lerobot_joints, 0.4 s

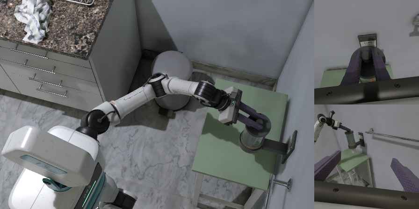R joints 34 48 33 132 -69 88 18, 359 -218 442, 54 81 -21, 76 -58 -28, 128. L joints 60 61 -18 98 -127 86 22, 605 478 361, 81 13 -58, 16 -99 0, 26. Torso joints 275. Base. Camera 563 -213 1782, -21 39 -90, 91 40 -4
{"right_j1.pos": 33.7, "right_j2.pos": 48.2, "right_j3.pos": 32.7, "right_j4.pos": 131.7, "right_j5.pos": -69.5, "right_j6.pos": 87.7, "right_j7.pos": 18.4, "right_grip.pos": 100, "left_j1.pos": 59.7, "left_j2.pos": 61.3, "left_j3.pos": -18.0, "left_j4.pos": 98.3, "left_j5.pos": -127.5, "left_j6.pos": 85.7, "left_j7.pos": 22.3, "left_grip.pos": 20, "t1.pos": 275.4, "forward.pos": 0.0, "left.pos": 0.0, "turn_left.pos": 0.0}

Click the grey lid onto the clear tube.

{"right_j1.pos": 33.8, "right_j2.pos": 48.3, "right_j3.pos": 32.7, "right_j4.pos": 131.7, "right_j5.pos": -69.4, "right_j6.pos": 87.7, "right_j7.pos": 18.4, "right_grip.pos": 100, "left_j1.pos": 62.5, "left_j2.pos": 60.4, "left_j3.pos": -19.0, "left_j4.pos": 97.1, "left_j5.pos": -127.7, "left_j6.pos": 87.8, "left_j7.pos": 21.5, "left_grip.pos": 14, "t1.pos": 275.8, "forward.pos": 0.1, "left.pos": 0.0, "turn_left.pos": 0.0}
